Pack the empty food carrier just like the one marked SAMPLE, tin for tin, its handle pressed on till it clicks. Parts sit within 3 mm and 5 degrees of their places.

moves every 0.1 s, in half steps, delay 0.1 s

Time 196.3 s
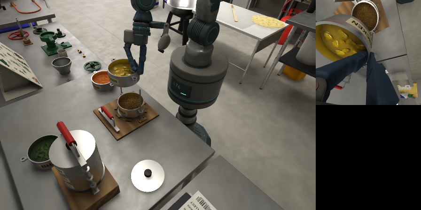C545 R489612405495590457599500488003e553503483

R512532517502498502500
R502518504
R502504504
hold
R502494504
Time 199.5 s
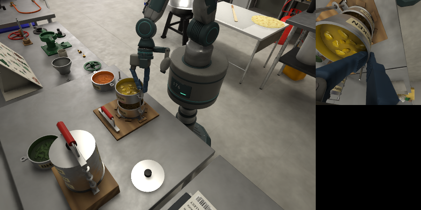C545 R492640408496590457600500491003e540507473

R502530504
R502518504
R502510502
R502504502
hold
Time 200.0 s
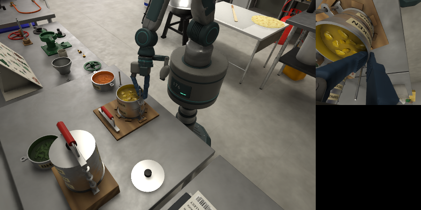C545 R492649408496590457600500491003e534510468

hold
R502498502500500500516
hold
hold
hold
hold
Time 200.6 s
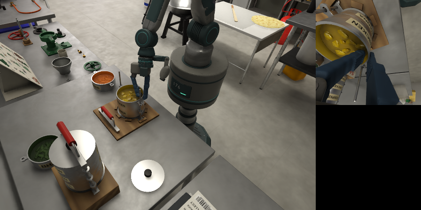C545 R492649408496590456600500491021e534510468

hold
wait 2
R504484500
R508466499
R506442501500502500500
R498424504500506500500
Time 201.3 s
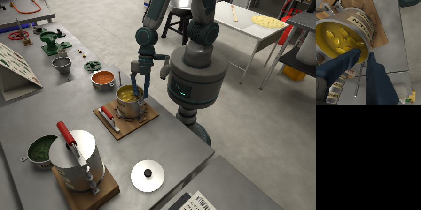C545 R493646408496590457600500491022e537509470

R477416512500518500500
R456416523500532500503
R442422532502544500503
R434426536502552500500
R430432538502556499500
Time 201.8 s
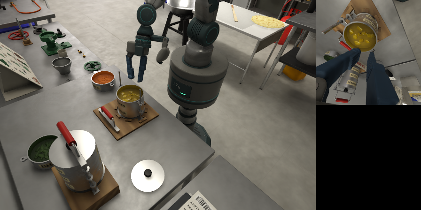C545 R485625412487590459595500470023e550504482

R428440540502558499500
R429460541503558501500
R431480541503558500500
R433504539501558499500
R435524539500558500500
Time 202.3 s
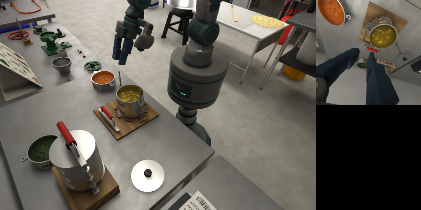C545 R466612423469591472567500426025e553503485

R438546539502558501500
R442564538502558501500
R445576535502556501500
R447582536503554499500
R450586534500554500500
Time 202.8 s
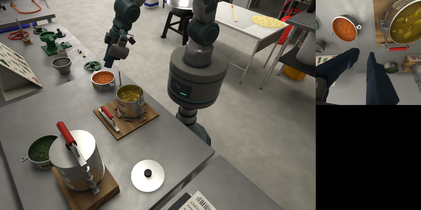C545 R449625433460591491521500402025e539507477

R450586535500552500500
R456580530500542500500
R462572523500530500500
R476558514500518500500
R487540509
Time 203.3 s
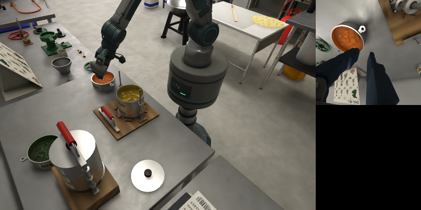C545 R435647441461592507480500402025e518518467

R495520503500502502500
hold
hold
hold
hold
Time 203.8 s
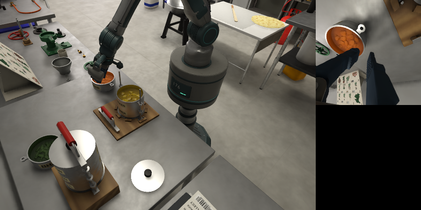C545 R433652442461592509477500403025e513521465

hold
R498510507
R493522512
R487530513500502500500
R487532513
R486534512
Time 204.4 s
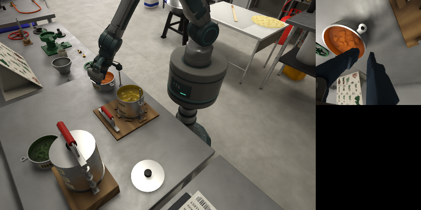C545 R431657444462592509476500403025e510523465

R488532509
R492524508
R498518509
R500508506
hold
